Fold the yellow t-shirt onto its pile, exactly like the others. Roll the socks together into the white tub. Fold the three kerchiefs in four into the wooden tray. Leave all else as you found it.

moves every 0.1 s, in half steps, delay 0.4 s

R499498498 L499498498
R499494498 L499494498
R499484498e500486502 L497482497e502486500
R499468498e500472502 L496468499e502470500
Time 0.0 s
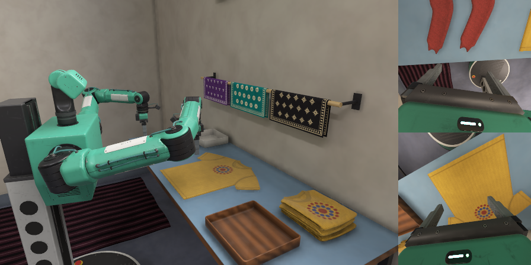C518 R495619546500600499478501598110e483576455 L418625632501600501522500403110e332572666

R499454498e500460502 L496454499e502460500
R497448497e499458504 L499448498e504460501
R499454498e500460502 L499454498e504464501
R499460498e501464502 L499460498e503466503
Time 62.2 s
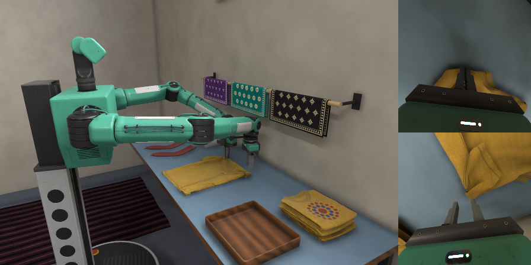C518 R561645550500600500488500599031e501573481 L539657609500600500573500432003e460564644

R497488497500536500500
R496488499502536500500
R494494499501538502500
R496494499500538502500
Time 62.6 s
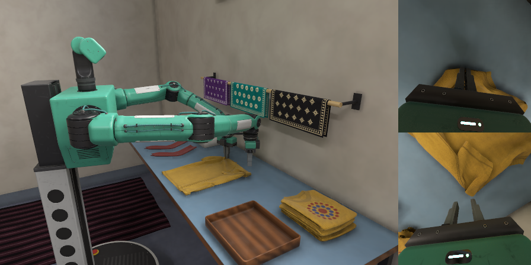C518 R561642550500600500516500599031e501571480 L539657609500600500573500432003e460564644

R496494499500538500500
R496494501500538500500
R496496501500538500500
R495496503500538500500
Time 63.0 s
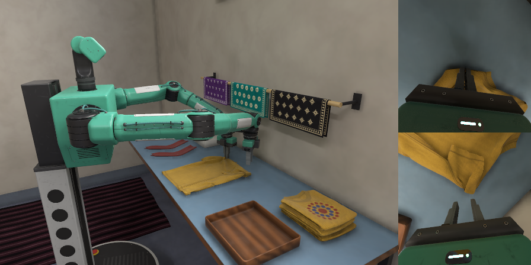C518 R561640549500600500543500590031e501569479 L539657609500600500573500432003e461563644

R495496503500538500500
R495496503500538500500
R495496503500538500500
R495496505500538500500
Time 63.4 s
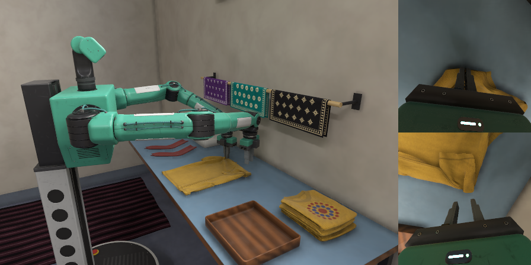C518 R561640550500600500563500577031e501568480 L539657609500600500573500432003e461563644

R495496505500536500500
R495496505500536500500
R495496505500538500500
R494498507500538500500
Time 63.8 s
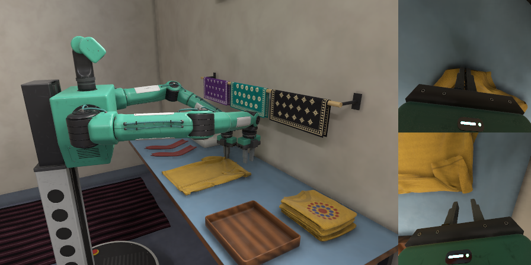C518 R560639551500600500584500554031e501568480 L539657609500600500573500432003e461563644

R494498507500538500500
R495496505500538500500
R495496503500538500500
R495498503500538500500
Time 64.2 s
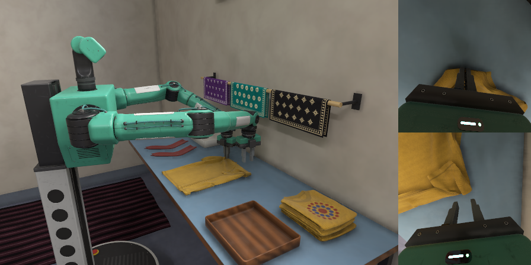C518 R559639552500600500595500532031e501567481 L539657609500600500573500432003e461563644

R497498505502538500500
R497498505502538500500
R497500503500538500500
R495500503500536500500
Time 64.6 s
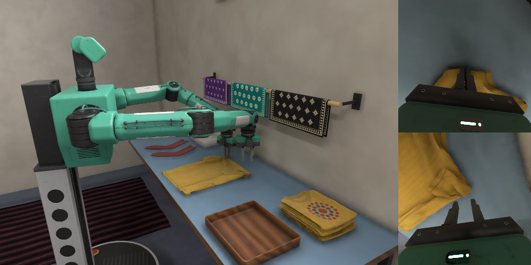C518 R559639553500600500600500505031e501567482 L539657609500600500573500432003e461563644

R495500505500536500500
R495500505500538500500
R497500503500538500500
R497500503500538500500
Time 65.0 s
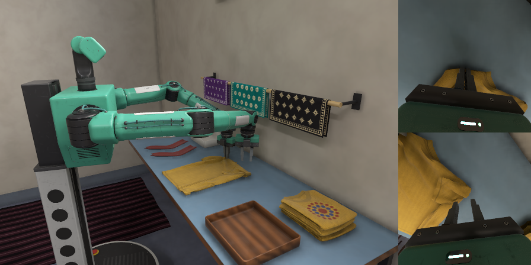C518 R559639555500600500596500473031e501567483 L539657609500600500573500432003e461563644

R495502505500538500500e497498518 Le503510495
R495502505500538500500
R497500505500536500500
R497500505500536500500
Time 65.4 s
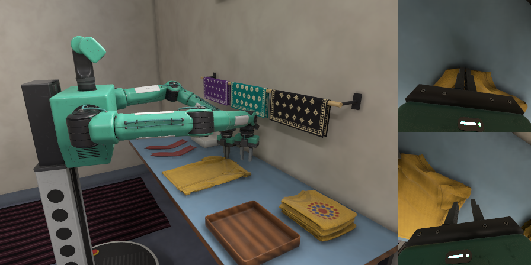C518 R558639556500600500585500448031e500567484 L539657609500600500573500432003e461563644

R495502505500538500500
R495504503500538500500
R497504503500536500500
R497502503500522500500
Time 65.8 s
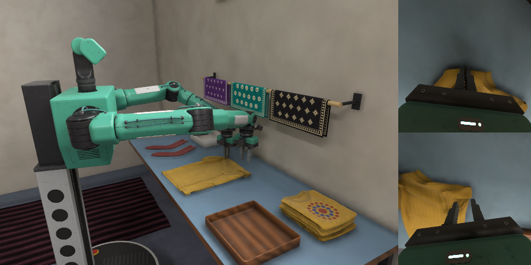C518 R558640557500600500568500427031e500566486 L539657609500600500573500432003e460564644

hold
hold
R497498497500500500500
hold
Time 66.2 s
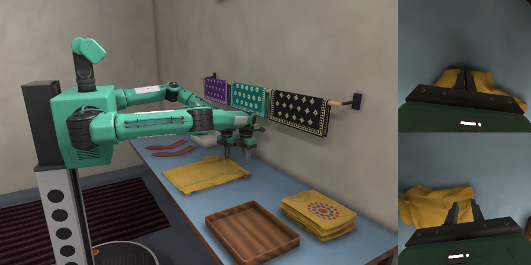C518 R558641558500600500546500411031e500566487 L539657609500600500573500432003e460564644

R499500498
R502520499
R504540499
R504550499
R507544498
R503536497
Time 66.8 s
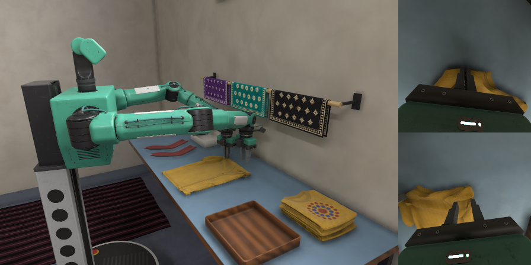C518 R558642558500600500545500411031e500566487 L539657609500600500573500432003e460564644

R500526498
R498520500
R498514500
R499510498
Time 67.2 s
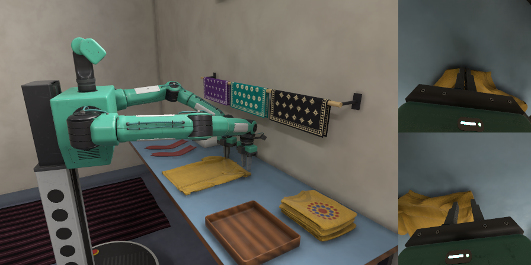C518 R559652558500600500545500411031e499572490 L539657609500600500573500432003e460564644

R499506498500500500491
R499502496
R500500494500500500490
R501498490500500500496
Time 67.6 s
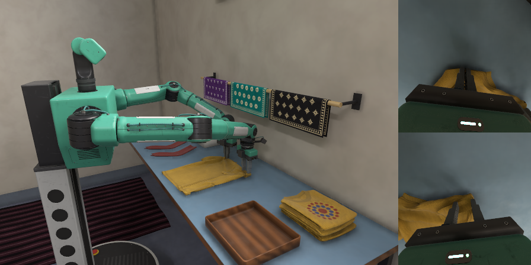C518 R559656558500600500546500411031e499576491 L539657609500600500573500432003e460564644

R501498490500500500490
R500496492
R500498494500500498497
R502498492
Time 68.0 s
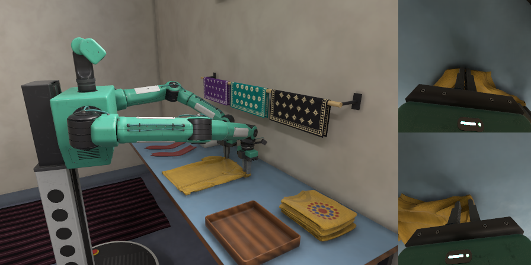C518 R560657558500600499546500411018e499576492 L539657609500600500573500432003e460564644

R502498492
hold
R497498495
hold
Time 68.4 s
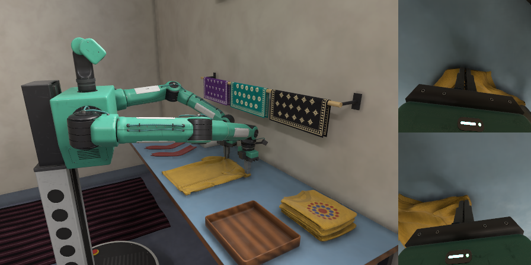C518 R560657556500600500546499411001e499576490 L539657609500600500573500432003e460564644

hold
hold
hold
R503482505503500495500
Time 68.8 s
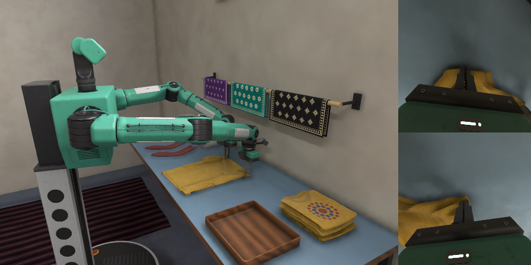C518 R561657555500600500546499411001e499576490 L539657609500600500573500432003e460564644

R506468508507500487500
R510460509511500482500
R508462508511500482500
R508464508508500484500
R510464509508500484500
R510464509508500484500
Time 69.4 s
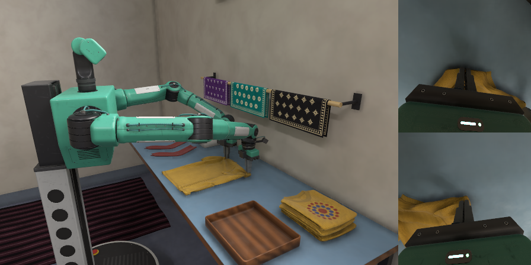C518 R562655556503600501546500411001e500574487 L539657609500600500573500432003e460564644

R510464509508500484500
R505476505
R500490500503500497500
hold
